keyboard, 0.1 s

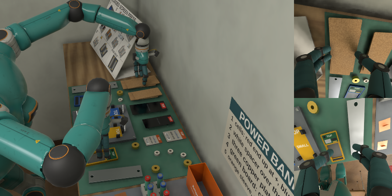R -134 786 818, 0 100 0, 9 0 -100, 46, tips 0 -32 146, 12 31 147, -12 31 147. L -14 834 1340, 0 100 -1, 33 0 -95, 58, tips 0 38 145, 12 -37 146, -12 -37 146. Base. Camera 1690, 1 58 82, 100 -1 0

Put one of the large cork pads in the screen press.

L> f2 x10
